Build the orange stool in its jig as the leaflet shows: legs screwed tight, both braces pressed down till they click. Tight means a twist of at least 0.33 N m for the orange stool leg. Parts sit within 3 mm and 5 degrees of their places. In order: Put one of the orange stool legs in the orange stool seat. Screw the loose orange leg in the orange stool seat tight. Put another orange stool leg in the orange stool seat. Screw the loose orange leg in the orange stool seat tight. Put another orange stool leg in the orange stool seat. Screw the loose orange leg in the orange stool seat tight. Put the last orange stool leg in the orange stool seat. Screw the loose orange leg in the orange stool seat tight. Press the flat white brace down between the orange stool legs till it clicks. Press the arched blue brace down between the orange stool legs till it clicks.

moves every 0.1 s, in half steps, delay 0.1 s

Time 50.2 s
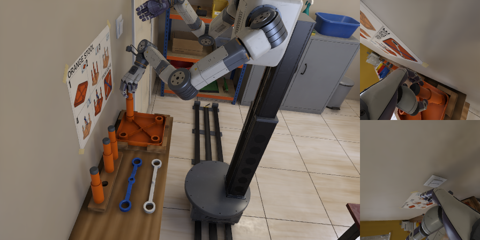C538 R476568536497486401410543497096t515488623i521606624m504606625r487607622l472604602e553621615 L457659502500600500558500581034t515478624i524428625m507428625r490459566l478460559e516612452

hold
Lt500497500i500502500m500503500
Lt500496500i500509500m500505500
Lm500505500
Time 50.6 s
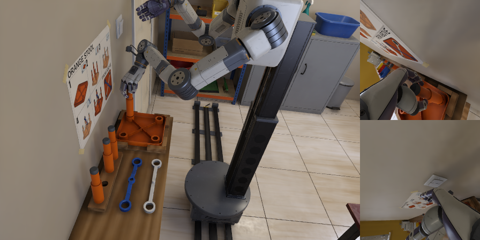C538 R476568536497486401410543497096t515488623i521606624m504606625r487607622l472604602e553621615 L457659502500600500558500582032t515477624i524430625m507430625r490460566l479461559e516612453

L498500499500502500500t500497500i500504500m500505500
Lt500497500i500499500m500505500
L500500500500504500500t500497500
L500500500500506500500i500502499m500501499
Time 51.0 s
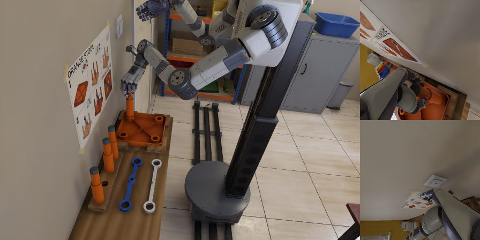C538 R476568536497486401410543497096t515488623i521606624m504606625r487607622l472604602e553621615 L457659502500600500559500581023t515473624i524434625m507436625r490460566l479461559e516612452

L500500500500540500500t501487496i499508498m499506497r500500498l500500498
L500502500500582500500t502479493i498512497m499509496r500500497
L499500497500608500500t502482494i498510497l501500497e505478392
L501500498501616498500t501481494i499511497m500510496r500500497
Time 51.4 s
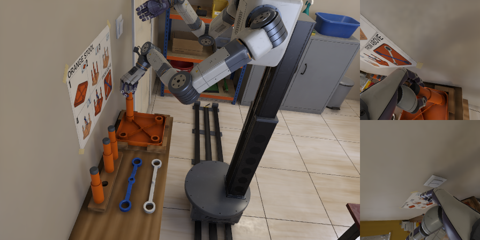C538 R476568536497486401410543497096t515488623i521606624m504606625r487607622l472604602e553621615 L456660502500600499585500553019t516471623i523436625m506437625r490460564l479461558e517612444

L500502500501616498500t501479493i499512496m500510496r500500497l501499497
L500502500501616498500t500477492i498513496m500511496e506450407
L500502500503612499500r500500497l500500498
L502502501503602499500t500479493i498512497m500510496l500500498e488434447
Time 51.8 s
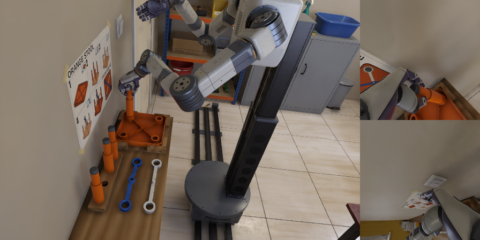C538 R476568536497486401410543497096t515488623i521606624m504606625r487607622l472604602e553621615 L456660502500600498597499474018t516471624i524436625m506438625r490460561l479460555e518604424

L502502501503594499500t500480493i499511497m500509496r500499497l500500498
L500502500503584499500t500482494l500499498
L500502500501574498500t500484495i498509497m500508497r500499498
L500502500501562498500t500485495m500507497r500499498l500499499
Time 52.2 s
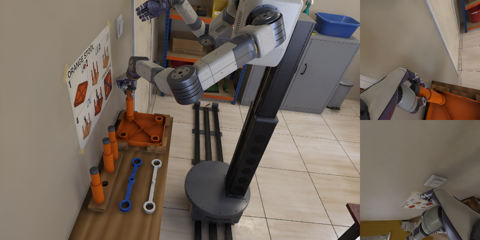C538 R476568536497486401410543497096t515488623i521606624m504606625r487607622l472604602e554621615 L456660502500600499561499421019t515471624i524437625m506437625r490459558l479460552e515592416

L500502500503540499500t500486496i498508498l500499499
Lt500489497i499507498m500505498r499499499
Lt499489497i499506498r499499499
Lt500487496i499507498
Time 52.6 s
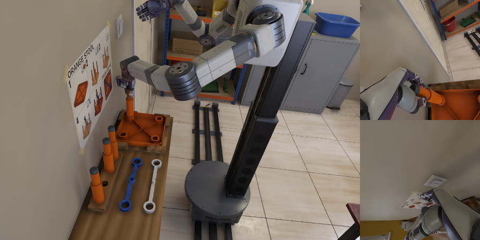C538 R476568536497486401410543497096t515488623i521606624m504606625r487607622l472604602e554621615 L456660502500600500541500409019t515471624i524436625m506437625r490458556l478459551e513589418

Lt500486496i499508498m500506498
L500500500498498499500t500493498i499504499m500503499
L500500500498496499500t500501500i500499500m500499500
L502502501500478500500t500503500i500498500m500498500
L503502499500452500500t500504500i500496500m500496500e512512489
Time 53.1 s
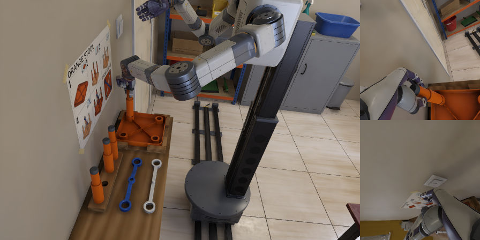C538 R476568536497486401410543497096t515488623i521606624m504606625r487607622l472604602e554621615 L456660502501600499544499410022t515473624i524435625m506436625r490458556l478459551e513589418

L503500499500436500500t500505500i500494500m500493500r500502502l500501502
L500500500499426502500i500494500m500493500r500501504l500501503
L497498501499416502500i500497500l501503504
L499498502499406502500m500499500r500501506l501501505
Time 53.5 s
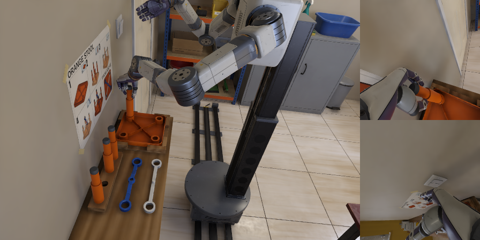C538 R476568536497486401410543497096t515488623i521606624m504606625r487607622l472604602e554621615 L457660502501600500580499440034t515478624i524429625m506429625r490459559l478460553e515593416

L499498502499396502500
L499498502499388502500r500501505l500500503e494550574
L499498502498384499500r500500502
L499500502498384499500r500500502l500500502
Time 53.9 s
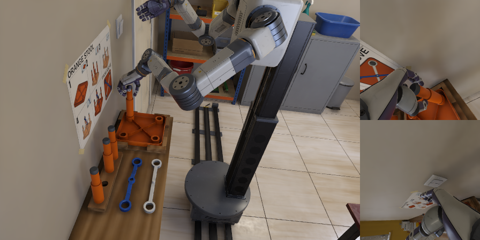C538 R476568536497486401410543497096t515488623i521606624m504606625r487607622l472604602e553621615 L457660502500600501600500510034t515478624i524429625m506429625r490460565l478461558e517604426

L499500502498382499500e490530617
L501500503498388499500
L503500503496424499500
L506502502496468499500
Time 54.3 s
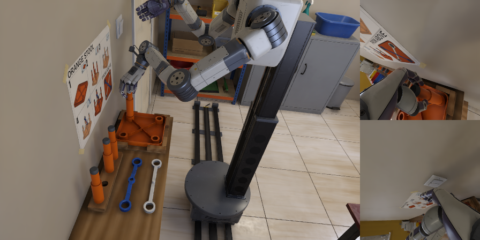C538 R476568536497486401410543497096t515488623i521606624m504606625r487607622l472604602e553621615 L456660502500600501563499578034t515478624i524429625m506429625r490460566l478461559e515611448

hold
L501500498
hold
Lt500491500i500504500m500504500
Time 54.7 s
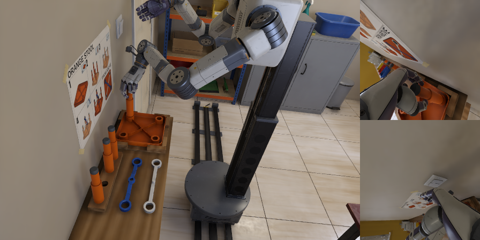C538 R476568536497486401410543497096t515488623i521606624m504606625r487607622l472604602e553621615 L457660502500600500557500582034t515478624i524429625m506429625r490460566l478461559e515611452

L499500502500502500500
Lt500497500i500504500m500504500
L498500499500502500500t500503500i500504500m500504500
L499500497500502500500i500504500m500504500
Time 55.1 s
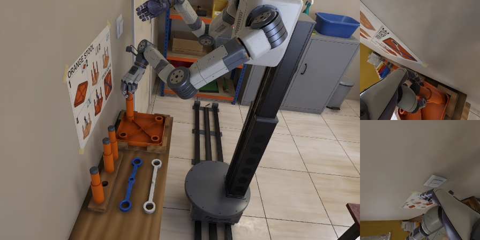C538 R476568536497486401410543497096t515488623i521606624m504606625r487607622l472604602e553621615 L457660502500600499558500581024t514472624i524433625m506433625r490460566l478461559e515611452

L501500498500504500500i500504500m500504500
L502500501500524500500t501490498i499504499m500503499r500500499l501500499
L499502502501566498500t503477494i498509497m500507497r500500497l501500497e499488434
L500502500501600498500t504468488i498515494m499512494
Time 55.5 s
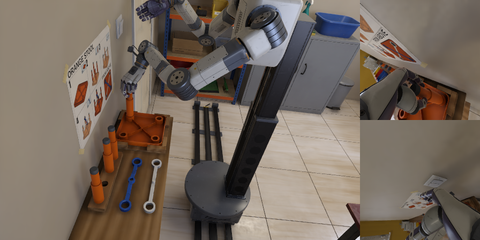C538 R476568536497486401410543497096t515488623i521606624m504606625r487607622l472604602e553621615 L456660502500600499568500573021t515472623i524435625m506437625r490460566l479461559e515611450

L499500497502614501500t503472489r500500497l501500497
L499502497502616501500t502473490i498517495m500513495r500500497l501500498e510460391
L500502500501616498500t502475491i497516495m500512495l501499498
L500502500501614498500t501477492i497515496m500511496r500500497l500500498
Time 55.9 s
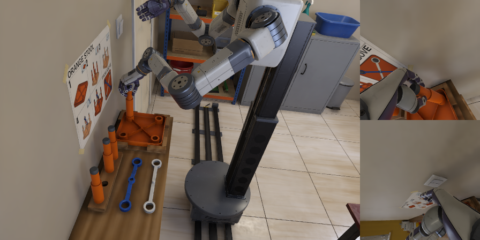C538 R476568536497486401410543497096t515488623i521606624m504606625r487607622l472604602e553621615 L456660502500600499599500513018t516470623i524436625m506438624r490460562l479461556e516606430

L501502503503606499500t501480493i498512496m500509496l500500498e495440441
L502502501503598499500t500482495i499510497m500508497r500499497l500500498
L500502500503586499500t500484495m500507497l500499498
L500502500503576499500t501486496r500499498
